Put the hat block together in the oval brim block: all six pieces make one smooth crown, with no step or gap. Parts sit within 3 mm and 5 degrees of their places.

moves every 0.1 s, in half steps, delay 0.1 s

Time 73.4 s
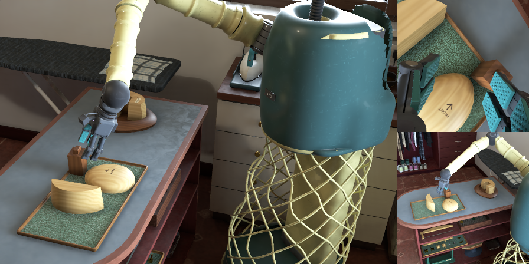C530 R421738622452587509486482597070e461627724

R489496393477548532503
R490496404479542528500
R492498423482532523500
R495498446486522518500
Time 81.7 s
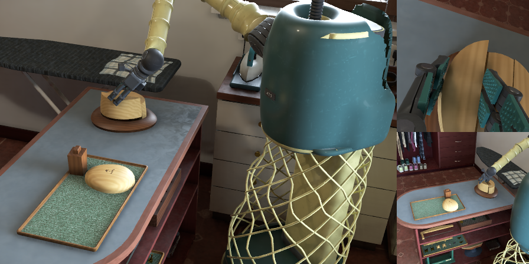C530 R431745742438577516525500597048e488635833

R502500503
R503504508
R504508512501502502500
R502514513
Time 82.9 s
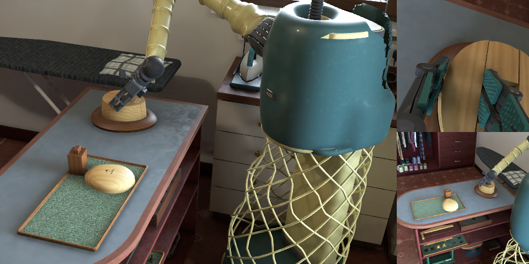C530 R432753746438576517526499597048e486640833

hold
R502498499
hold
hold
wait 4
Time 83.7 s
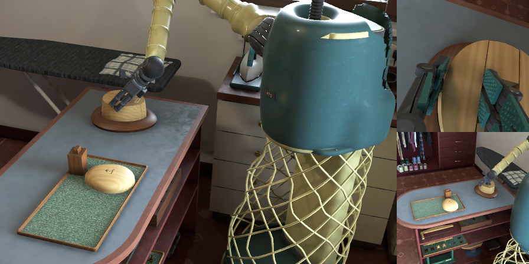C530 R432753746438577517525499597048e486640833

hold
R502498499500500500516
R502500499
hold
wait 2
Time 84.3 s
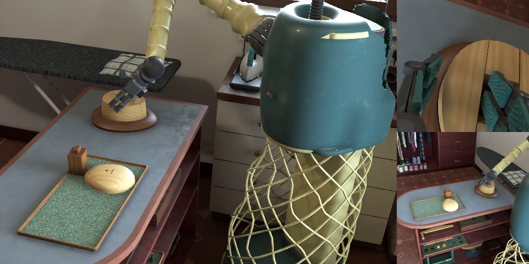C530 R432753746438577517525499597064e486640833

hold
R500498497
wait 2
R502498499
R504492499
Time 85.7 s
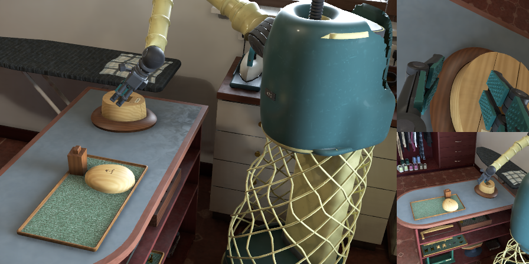C530 R432740731445583511503488599058e484624822

R470484404511448474500
R466486403506446478500
R467486400502444479495
R467486400497442482500
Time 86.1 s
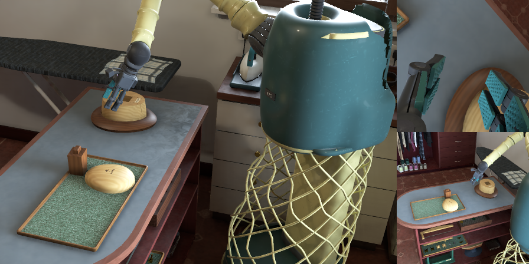C530 R426738711458591498462485591053e479614805

R465486401492442486500
R465486401487440490500
R465486401484440492496
R465486401479442496500
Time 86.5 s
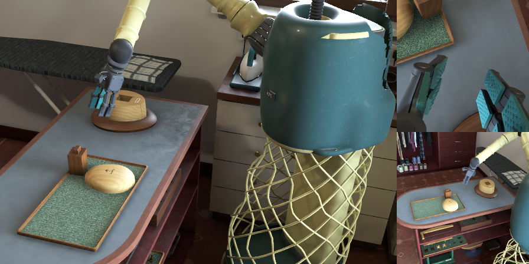C530 R419735692470593479430494571050e473618798

R466486403476444501497
R466486403472446506500
R467486407469450509500
R470488417470458510500
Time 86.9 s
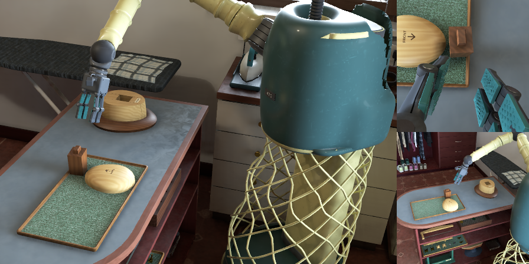C530 R412732668485586452406502534046e465633797

R473490435473466510500
R482492453479476508500
R490494470486486505500
R495496486492494503500
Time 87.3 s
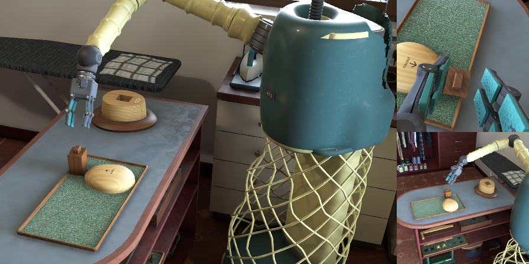C530 R408730657491578438401501515046e461645796

hold
hold
hold
hold
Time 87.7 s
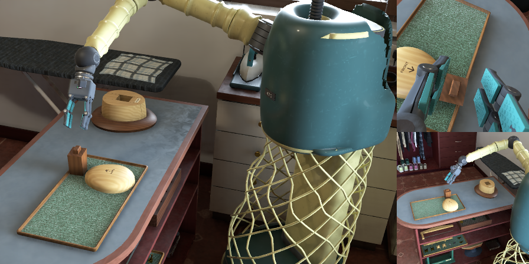C530 R408730657491577437401500515046e461646797

R502500499
R502500499
R502502499
hold
R502500499
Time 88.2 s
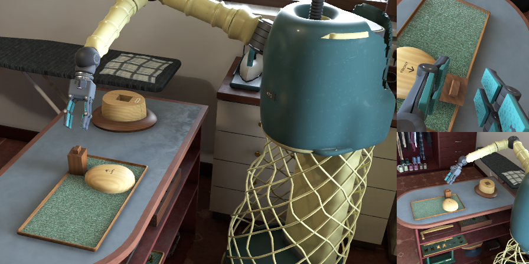C530 R408730656491577436401501515046e460647797

hold
hold
R502512496
R503528490
R501550484501500502500
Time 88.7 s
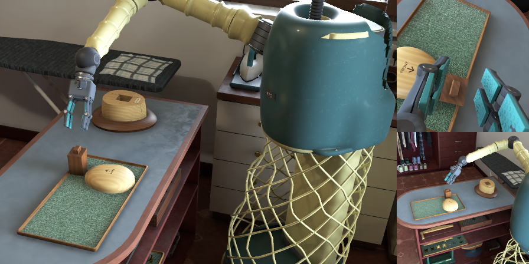C530 R408733656491577437401501515046e460647796

R498562481500500503497
R500562483
R499552486500500500500
R500536490
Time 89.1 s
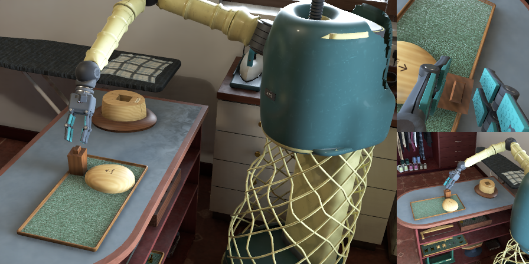C530 R408746652491577437401500514043e457652790

R501520492
R502508496
hold
hold
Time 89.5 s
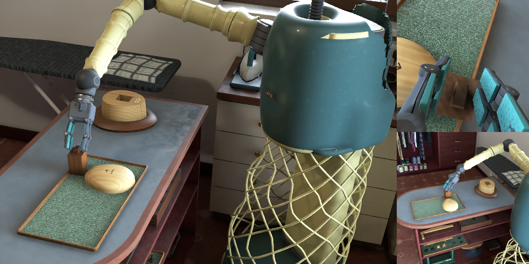C530 R408749651491577437401500514043e456653789

R500498500500500500460
R500500500500500500460
R500500500500500500462
hold
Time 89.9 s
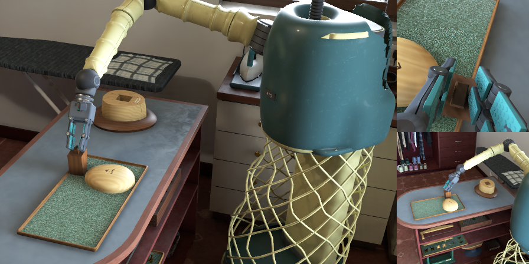C530 R408749651491577437401500514017e456654789

R502498499
hold
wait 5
R500496500
hold
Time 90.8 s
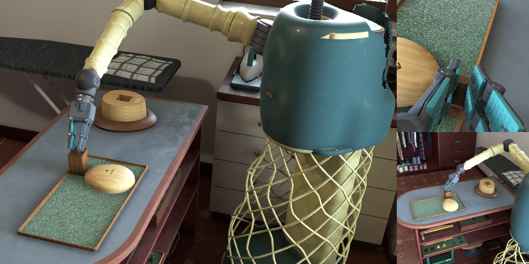C530 R408749651491577437401500514017e456654789

hold
hold
R502492503500498500500
R504482509500496500500
R509472526500490500500
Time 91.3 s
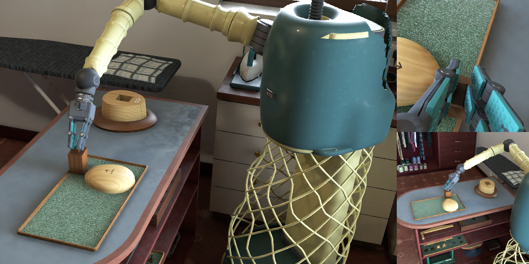C530 R408746653492577436401500512017e456654790

R517464545502482499500
R523458570500472497500
R529456591499464496500
R532458606501458494500
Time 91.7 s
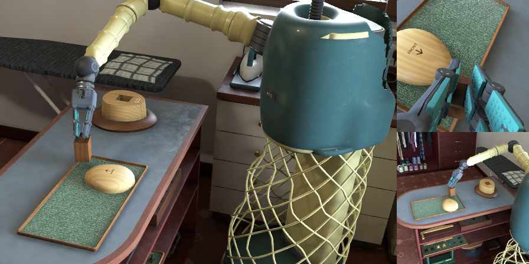C530 R413738669507577437400502491017e462659806

R536460613501456494500
R537460615501454494500
R538460617502452493500
R536460618502452493500
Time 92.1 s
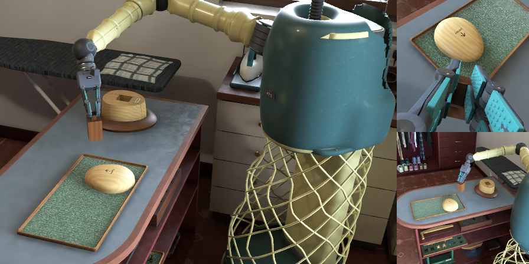C530 R419731691527577442407505463017e471664822

R535460616504454495500
R537460615504454495500
R537460615504452495500
R536460618505452494500
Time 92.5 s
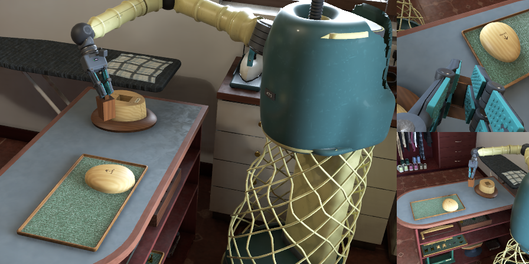C530 R427721719549577458427508432017e478665833

R536460618506452495500
R534464615506452495500
R533468610505454496500
R528488594505458496500
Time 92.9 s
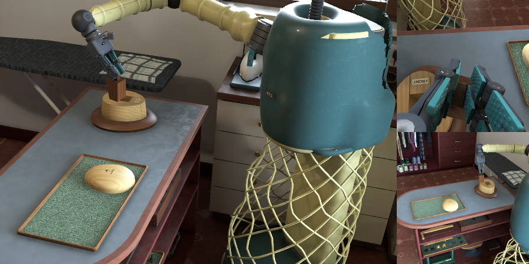C530 R433715741560576476450512414017e485666840

R523506578506460498500
R516524551506468498500
R509534528506476498500
R505534514504484499500
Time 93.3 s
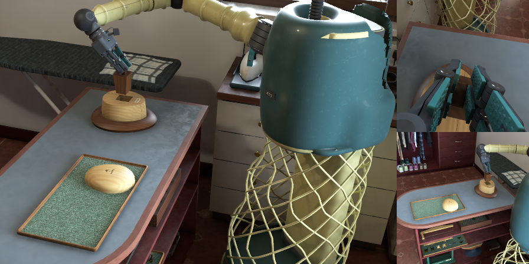C530 R437720753565576494473516405017e486667841

R502526503502492499500
R502512499500496500500
hold
R502498499
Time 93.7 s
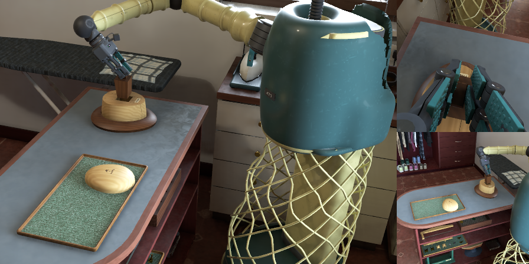C530 R437722754565576496475516404017e485667840

hold
R502500499
R502506499502500499500
R502512499503502498500
R502514499
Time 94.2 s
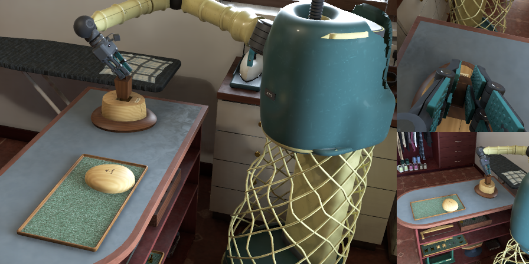C530 R437724754566575496475517405017e485668840

R502510499
R500506497
R501502494
R500500493
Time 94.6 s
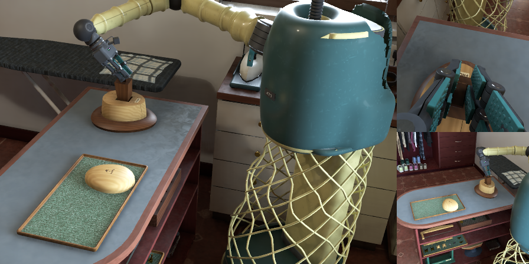C530 R437726753566575496475517405017e485668840

R500500490
R500502493
R502508499498500501500
R504516512488500504500
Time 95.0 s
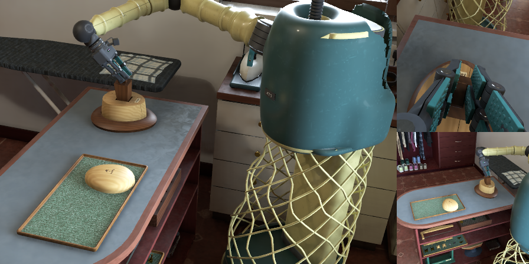C530 R437727752566575496475517405017e484668839

R507522522479500506500
R508532524479500506500
R505544516484500505500
R500554507
